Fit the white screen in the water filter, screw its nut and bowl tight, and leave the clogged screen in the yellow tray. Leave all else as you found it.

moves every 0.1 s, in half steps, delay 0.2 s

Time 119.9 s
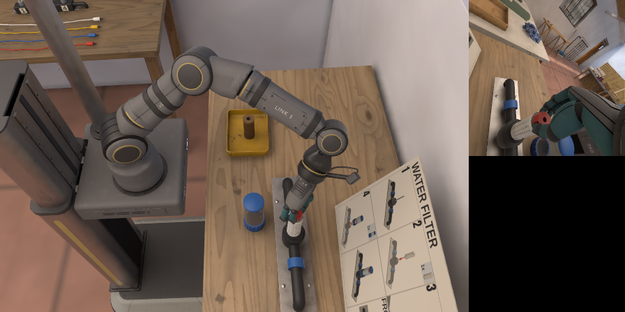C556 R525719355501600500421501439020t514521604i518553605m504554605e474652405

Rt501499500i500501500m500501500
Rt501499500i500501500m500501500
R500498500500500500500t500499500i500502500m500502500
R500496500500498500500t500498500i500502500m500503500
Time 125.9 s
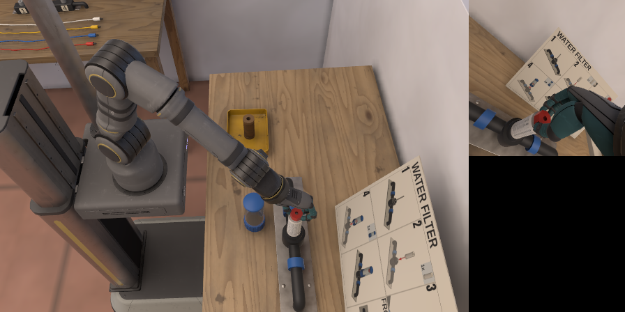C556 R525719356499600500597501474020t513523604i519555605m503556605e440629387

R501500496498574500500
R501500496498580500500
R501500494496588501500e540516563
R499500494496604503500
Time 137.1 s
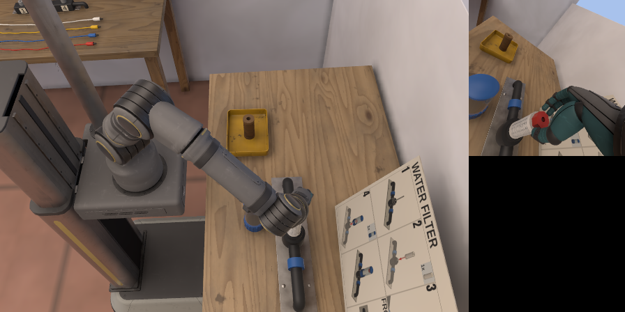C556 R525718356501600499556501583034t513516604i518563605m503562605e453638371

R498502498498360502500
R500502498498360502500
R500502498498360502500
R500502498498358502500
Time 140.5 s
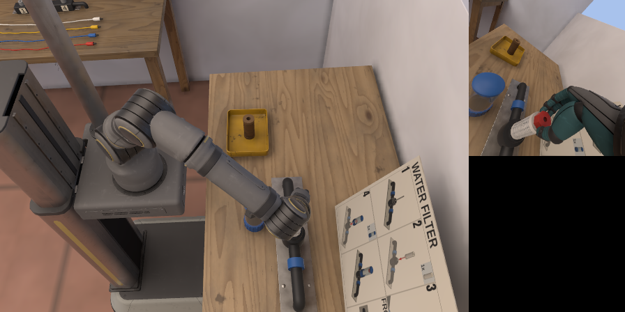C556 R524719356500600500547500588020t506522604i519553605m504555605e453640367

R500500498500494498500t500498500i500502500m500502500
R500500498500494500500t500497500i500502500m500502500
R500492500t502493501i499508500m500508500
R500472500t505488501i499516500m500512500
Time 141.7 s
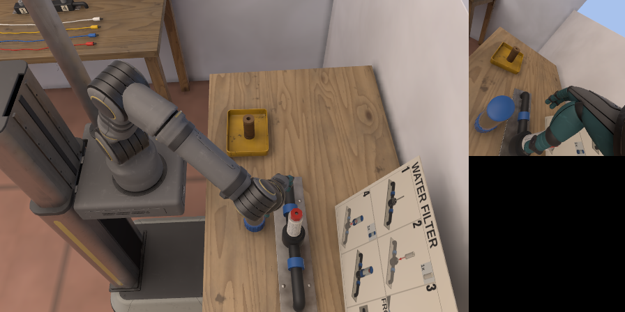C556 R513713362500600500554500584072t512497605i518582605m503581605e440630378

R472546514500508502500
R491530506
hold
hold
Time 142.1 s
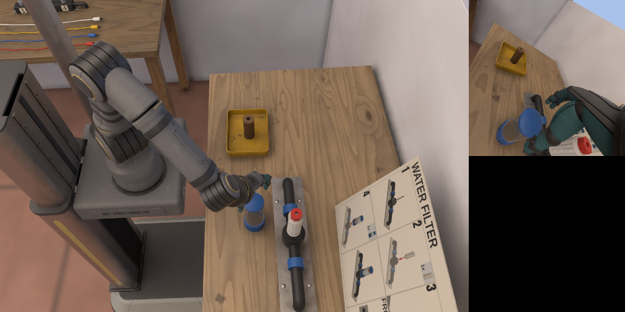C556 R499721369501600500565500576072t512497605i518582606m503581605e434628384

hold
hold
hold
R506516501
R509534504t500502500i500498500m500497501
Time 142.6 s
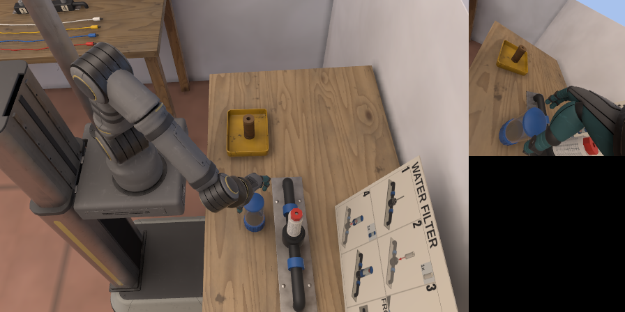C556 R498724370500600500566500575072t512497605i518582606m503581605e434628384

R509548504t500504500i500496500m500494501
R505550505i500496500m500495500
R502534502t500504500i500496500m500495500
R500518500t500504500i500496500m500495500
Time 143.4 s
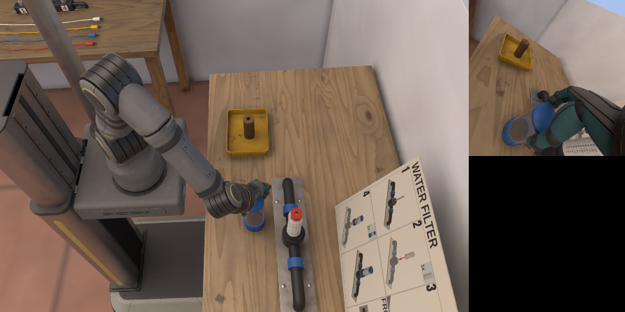C556 R499733370500600500566500575057t513503605i518574606m504572606e439630379

Rt500504500i500496500m500495500
Rt500499500i500495500m500500499
R502500500i500495500
Ri500498500
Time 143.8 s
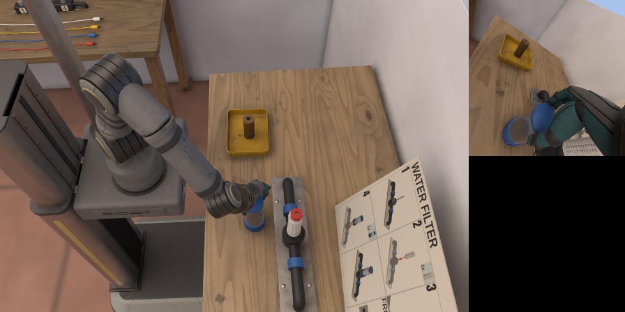C556 R499732370500600500566500575051t513506605i518570606m504568606e439630379

Rt500508500i500497500m500497500
Rt501517499i500492499m500494500
Rt501523497i500488498m500492499
hold
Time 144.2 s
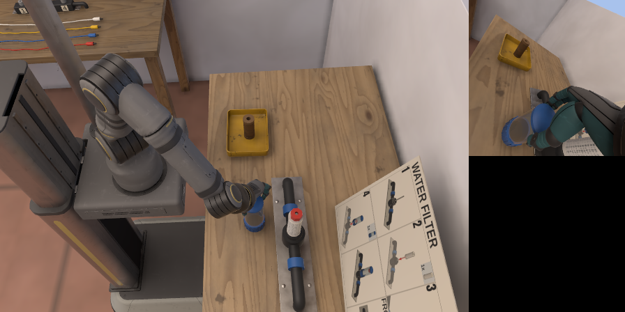C556 R499733370500600500566500575049t513506605i518567606m503568605e439630379

Rt501521497i499486497m500490498
R500496500
R500476500
R500450500t501522497i500487498
R502416500
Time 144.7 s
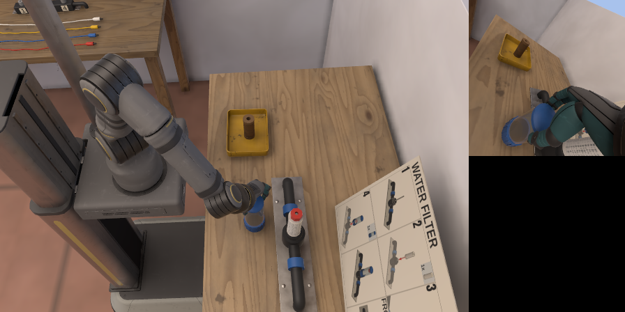C556 R499733370500600500566500575047t513508605i518566605m503567605e439630379

R502392500
R502374500500492500500
R500366500502482500500
R500364500502472502500
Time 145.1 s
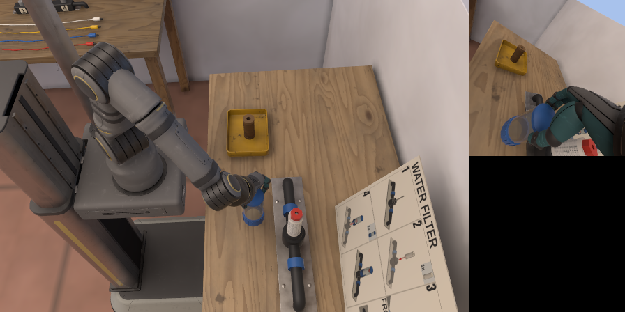C556 R500721370500600499566500575047t513507605i518566605m503567605e434627386

R504366497502466502500
R520374488500462502500
R540390475500460502500
R569424459500458500500
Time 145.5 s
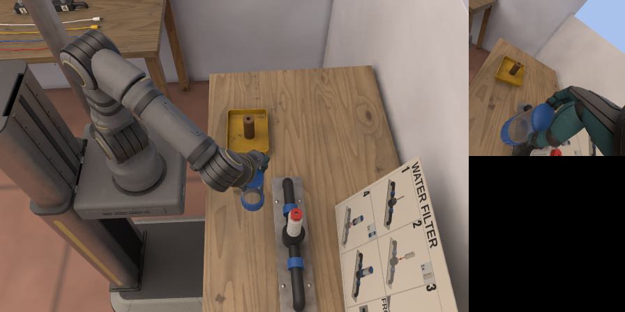C556 R500698371500600500555500583047t513507605i518566605m503567605e429626391

R590460449500458500500
R602488442502458500500
R602502442502462500500
R581516455500468500500
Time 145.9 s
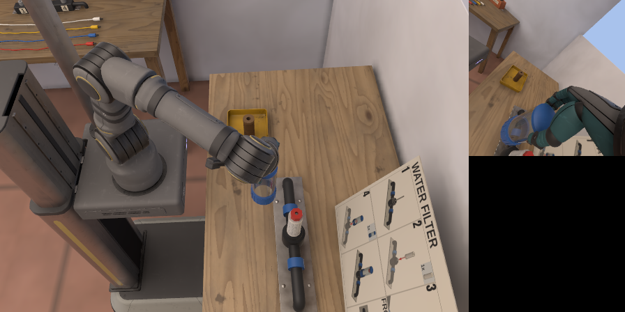C556 R508683365500600500534500594047t513507605i518566605m503567605e438629382

R557526468500474500500
R530524486
R513514493500492498500
hold
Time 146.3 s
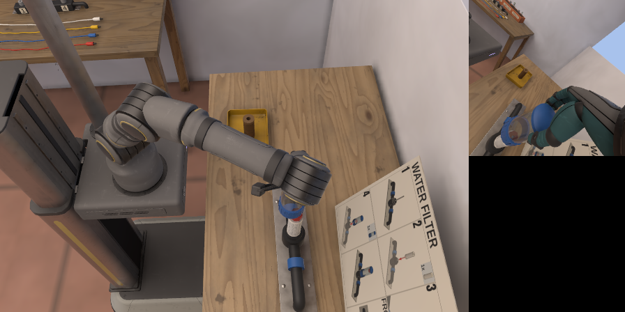C556 R523684357499600500514500599047t513507605i518566605m503567605e455640369

hold
hold
R504516499
R506534499500496500500
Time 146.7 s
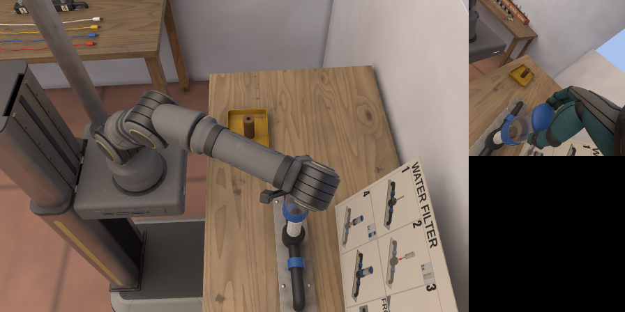C556 R524686356500600500511500599047t513507605i518566605m503567605e457642368

R506558499500494500500
R504572499500490500500
R500580500500490500500
R498580500500488500500
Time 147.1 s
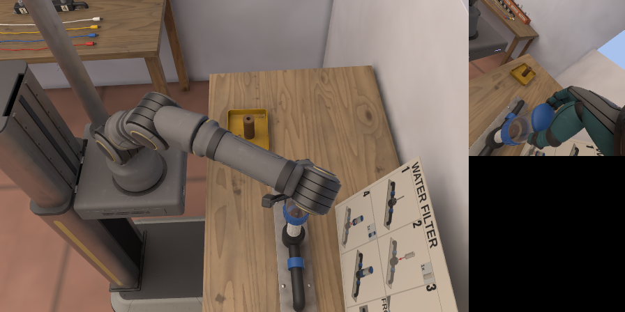C556 R525691356500600500509500600047t513507605i518566605m503567605e458643367

R500578500500490500500
R500570500500490500500
R500556500
R500540500
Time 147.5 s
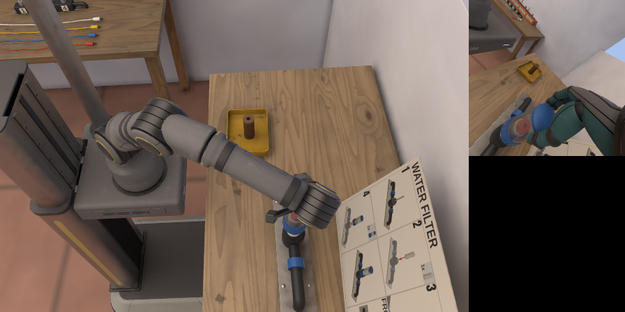C556 R525705356500600500503500600047t513507605i518566605m503567605e459646366

R500530500
R500522500
R500514500
hold
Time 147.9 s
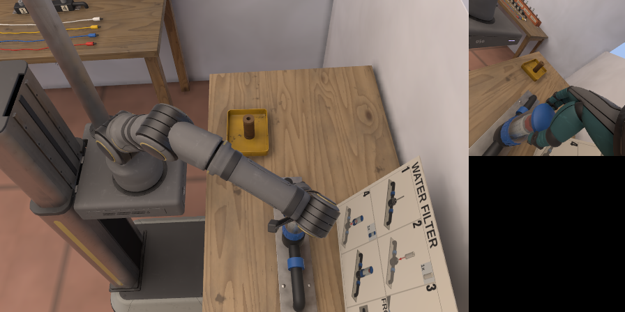C556 R525713356500600500500500600047t513507605i518566605m503567605e461648364

hold
Rt498520497i498485497m501490497
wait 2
R504500497500542500500
R504502497500586500500
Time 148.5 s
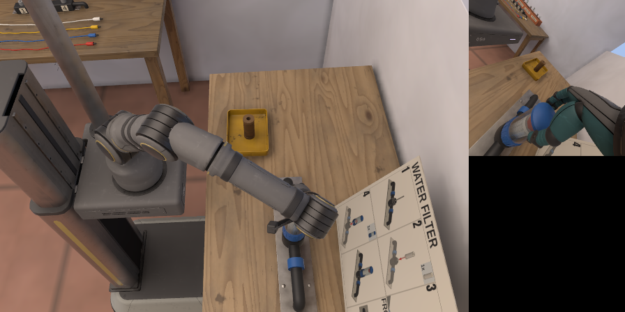C556 R525715356500600500500500600047t514508605i518567605m503567605e461648364

R503502495500620498500
R501500496500632498500
R501500494500634500500
R501500494502634500500
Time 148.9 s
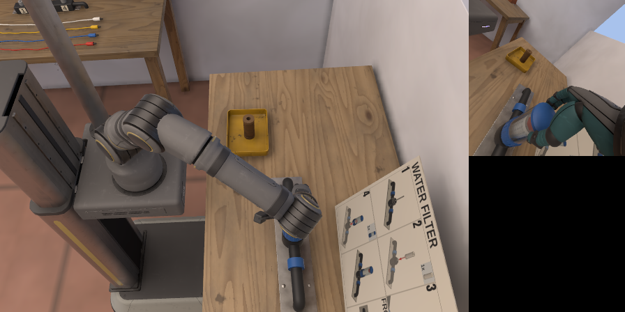C556 R525715356500600500527500596047t514508605i517567605m504567605e455641367

R499500494502634500500
R497500495500630498500
R497502495500614498500t498521497i500486498
R497500495500596498500
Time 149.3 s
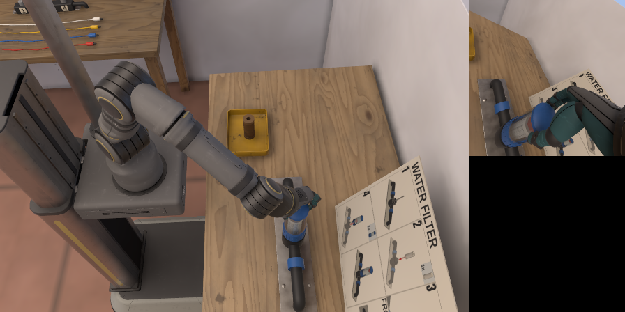C556 R525715356499600500591501541047t513508605i517567605m504567605e444632378

R497502495500584498500
R497500496500576500500
R497500496500572498500e502498538
R498500498500568500500
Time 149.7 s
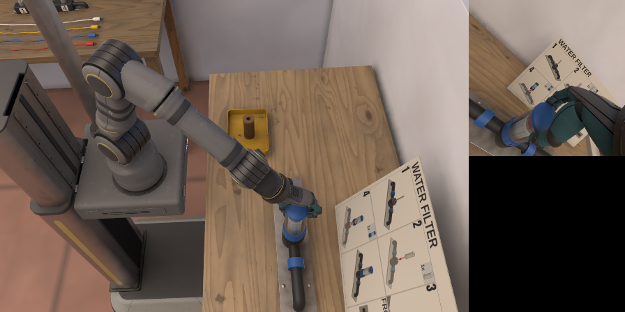C556 R525715356499600500598501482047t512509604i519568605m504568605e438628387

R496500499500568498500t501520498i498485498m500488498
R495502497500578500500
R495502497498596500500
R497502496498614500500
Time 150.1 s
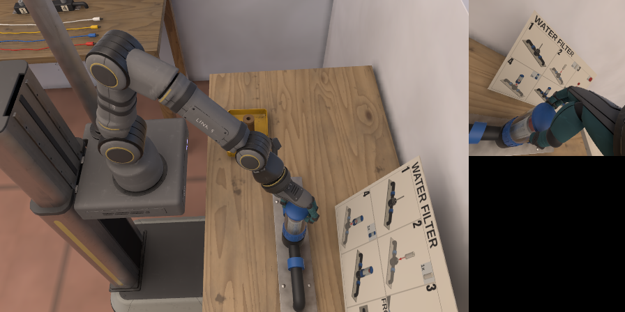C556 R525715356500600501583501445047t511509604i519568605m504568605e439628393

R498500498496626501500
R496500499498632500500
R496500501498634500500
R496498503498634500500
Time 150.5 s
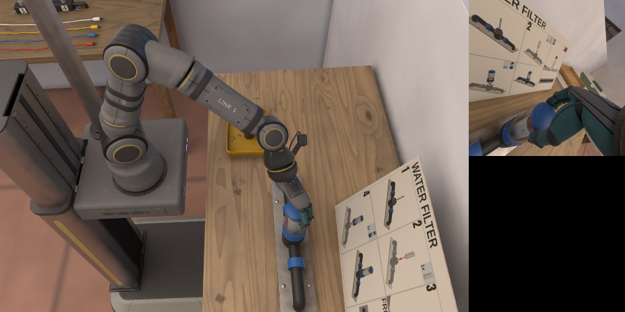C556 R525715356500600501546501411047t513509605i518568605m504568605e447630399

R498498502498634502500
R499496504500632502500
R499496504500632500500
R501494504500630500500
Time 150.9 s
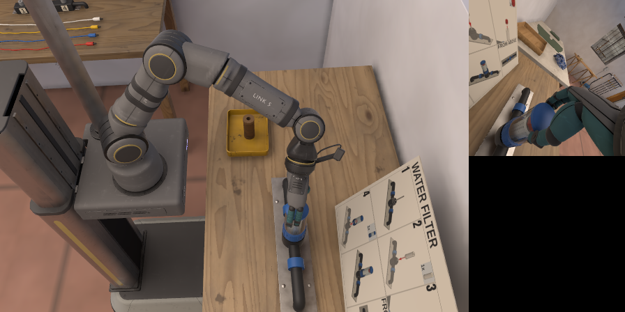C556 R525715355501600500470500405047t513508605i518567606m504567605e463640405

R501494504500630500500
R501494504500610502500
R501494504500570502500
hold
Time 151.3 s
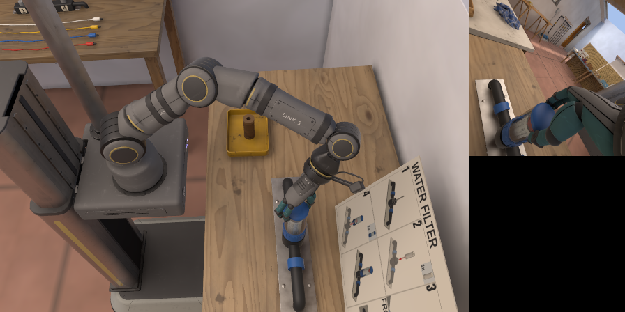C556 R525715355501600500412500453047t513509605i518567606m504568606e477654399

hold
hold
hold
R503496504t500511499i499491499m500494499
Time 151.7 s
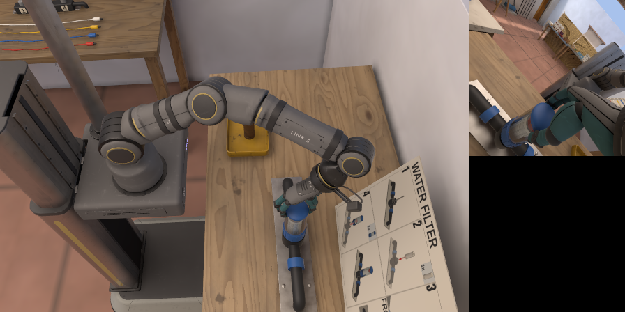C556 R525715356499600500400499492047t513509605i518568606m504568606e480660394

R502496502t500501500i500499500m500499500
R502498502t500499500i500501500m500501500
R500500500t499498500i500501500m500501500
R500502498t499498500i500501500m500501500
R500502498500490498500t499497500i500502500m500502500
R502502498500452498500t500495500i499507500m500507500
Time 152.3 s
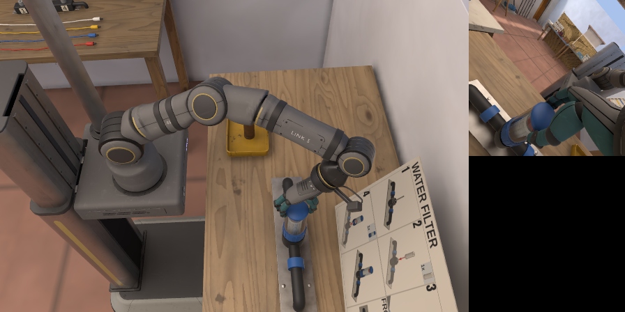C556 R525715356499600500400499492050t514507605i518570606m504570606e480660394

R502502498500408500500t500497500i499506500m500505500
R502502500500374500500i500503499m500503499
R500502500500360502500t499500499
R500502500500358500500
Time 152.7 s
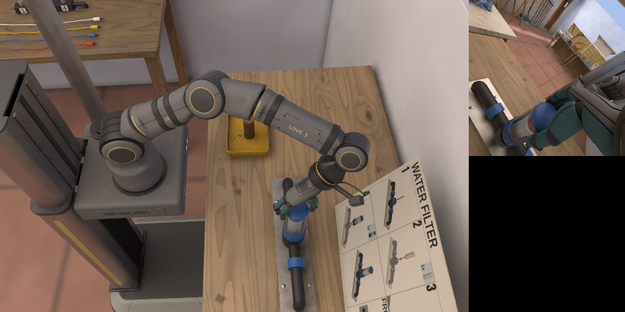C556 R525716355501600500405500470060t513503605i518576606m504575606e478656398

R500502500498358500500
R502504502498358500500
R502504502498356500500
R501504504500356500500
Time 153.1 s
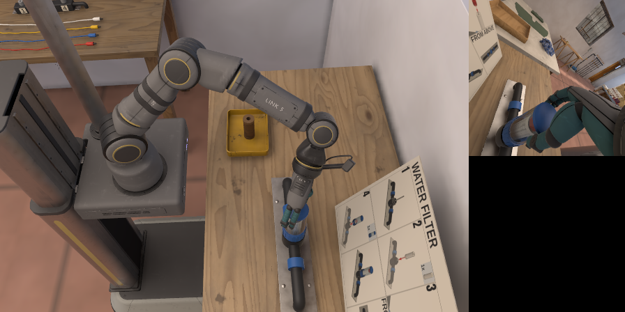C556 R525716355500600501455501410060t513503604i518576605m504575605e465642405

R499504504500360500500
R499504504500376500500
R500504502500394500500
R500502502502408500500
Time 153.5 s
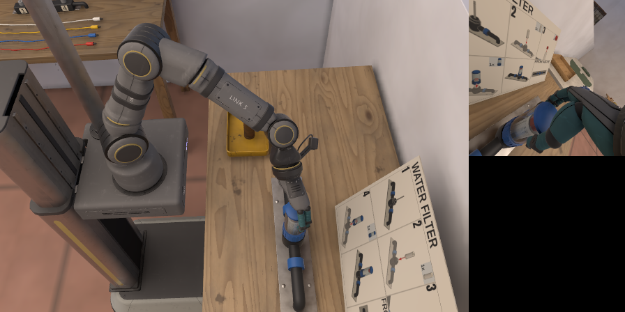C556 R525717355499600500526500404060t513503604i518576605m504575605e449631401

R500500500502418498500
R500498498500426498500
R499498496500432498500
R502500498500434498500
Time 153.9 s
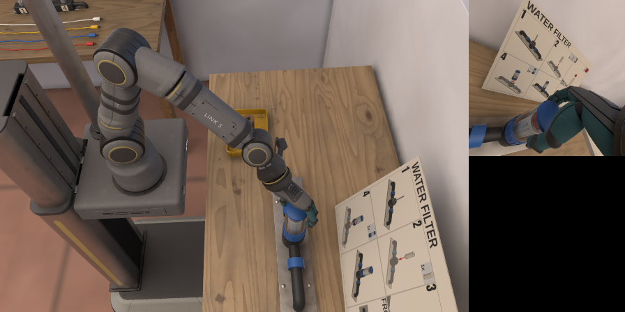C556 R525718357499600501582502442060t513503604i518576605m504575605e441628394

R502500498500428500500
R502500500502414498500
R502498500502398498500
R502498500502382498500
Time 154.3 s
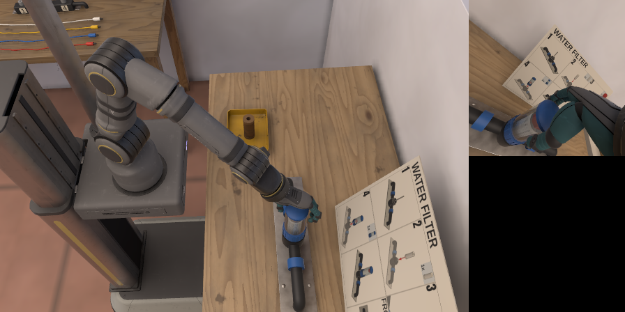C556 R525718356499600500596501473060t513503604i518576605m504575605e440629387

R502498500502370498500
R500498500502362500500
R498500498502360500500
R495502497500358502500
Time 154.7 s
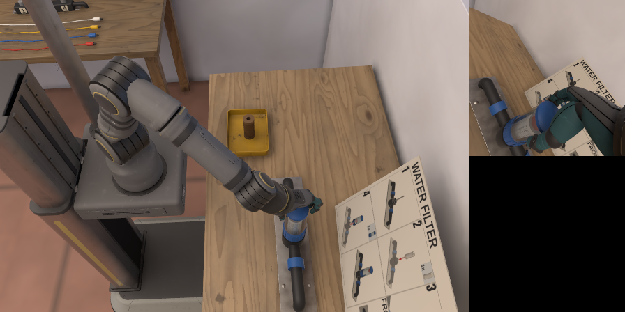C556 R525718356500600499591500541060t513503604i518576605m504575605e444632377

R495502497500358502500
R497502496498358502500
R499502496498360502500
R499502496498360502500
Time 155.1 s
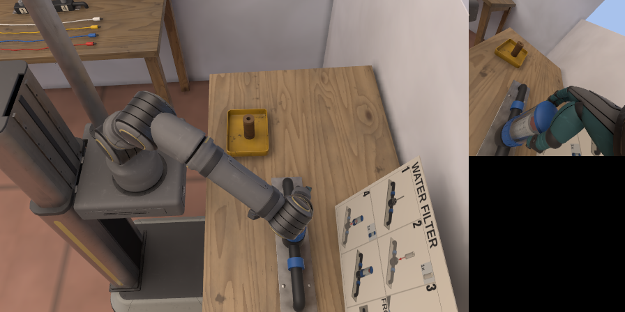C556 R525718356501600500531500595060t513503604i518576605m504575605e455643365

R500502498498362502500t500503500i500497500m500498500
R498502498498396502500t500507500i500493500m500495500
hold
Rt500506500i500494500m500495500
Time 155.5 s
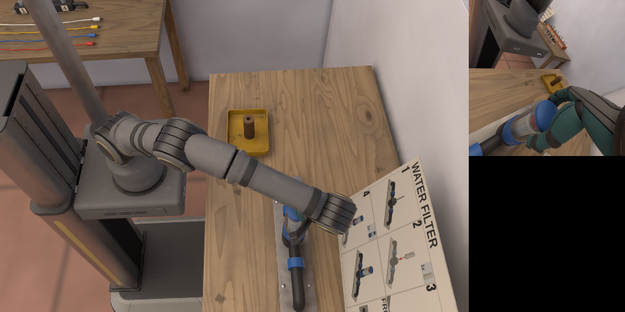C556 R525718356501600501452500588060t513503604i518575605m504575605e468657363

R500500500t500500501i500499500m500495500
Rm500495500
Rt500504500i500498500m499500500
Rt500513499i499493500m500498500
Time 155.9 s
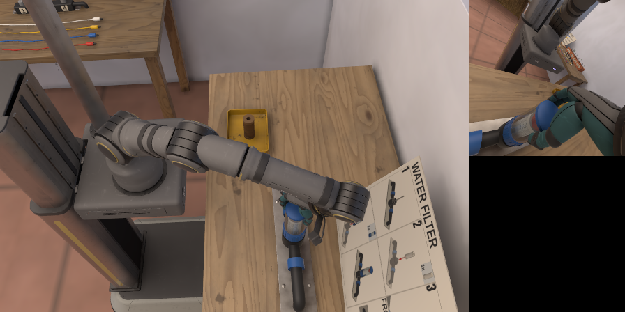C556 R524718356501600501432500573050t513507604i518570605m504570605e472660365

R500500500500502500500t501521497i499488499m500496499
R500500500500536500500t501522497i499486499m500493499
R500500502500580500500t501522496i500485498m500492498
R500500502500618500500
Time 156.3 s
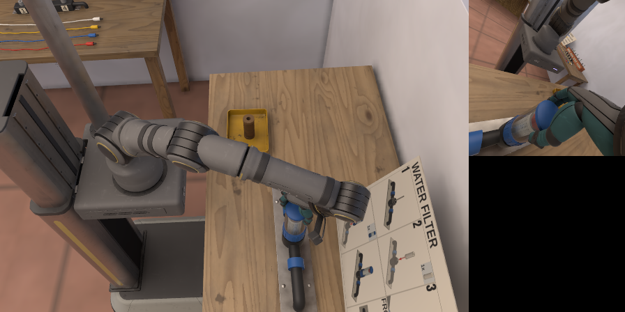C556 R525718356500600500432500573048t513509605i518569605m503569605e472660365

R500500502500634500500m500493499
R500500502500640500500
R500500502500640500500
R502500502500642500500
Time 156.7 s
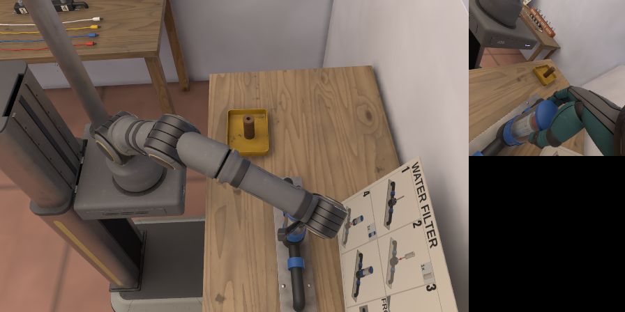C556 R525718356500600500491500600047t512509604i519568605m503568605e464652362

R502500502502640500500
R502500500500640498500
R502500500500640498500
R502500500498632500500
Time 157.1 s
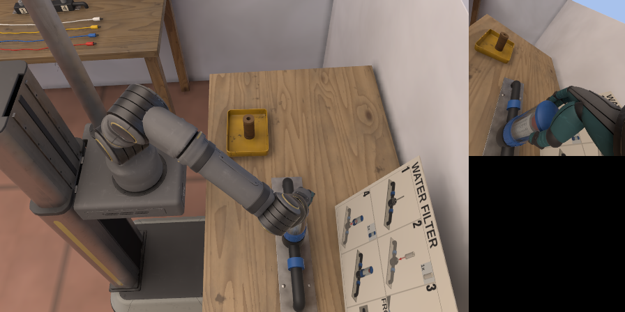C556 R525718356500600500559500580047t512509604i519568605m503568605e450638368

R502500500500624500500t503523496i498487498
R502500498500610500500
R502500498498592500500
R502500500498576500500
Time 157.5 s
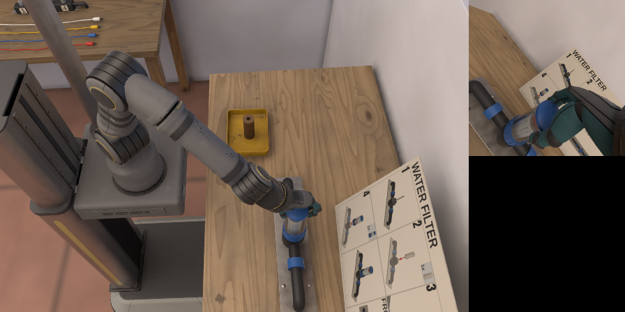C556 R525718356499600501600501506047t512509604i518568605m503568605e441630381

R502500500498568500500
R502500502500566500500
R502500500500570500500
R502500500498576500500
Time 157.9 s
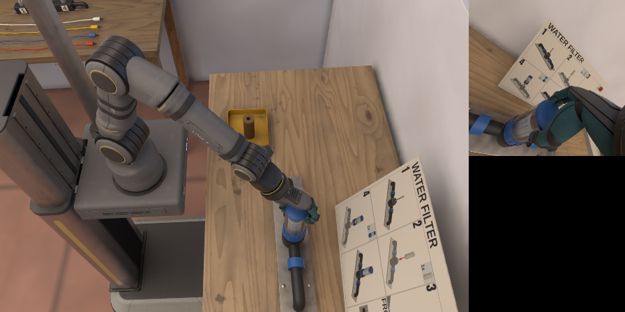C556 R525718356499600501592501460047t513510604i518569605m503569605e440628389

R502500498496580501500e533512552
R502500498496596501500
R502498498498614500500
R501498496498630502500
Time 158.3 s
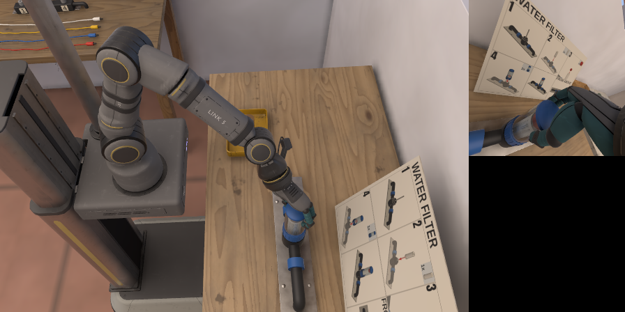C556 R525719356500600501566501425047t512510604i518569605m503569605e443629396

R501498496498638502500
R502498498498640502500
R500498498498642502500
R500500498500640502500
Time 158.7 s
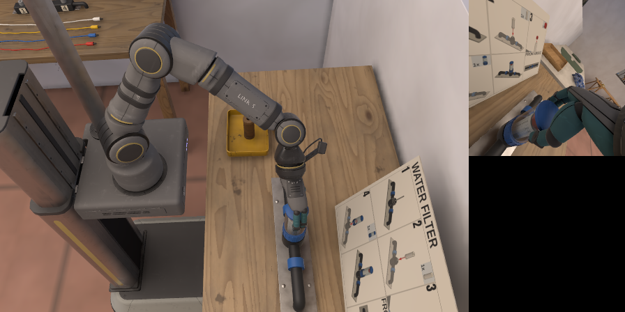C556 R525719356501600501507501400047t513509604i518569605m503568605e455635406

R500500498500640502500
R500500498500640502500
R498500500500640502500t502521497m501493499
R498500500502612502500t501510499i500493499m501497499
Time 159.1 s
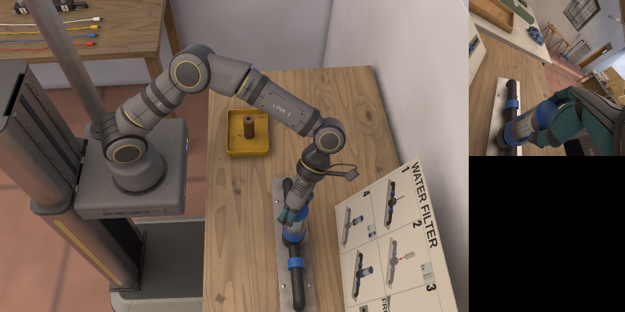C556 R525719355501600500424500435047t512510604i518569605m503568605e472649407

R498498500502566502500t500499500i499500500m500499500
Ri500501500m500501500
R500498500t500499500i500502500m499502500
Rt501499500i500502500m500502500
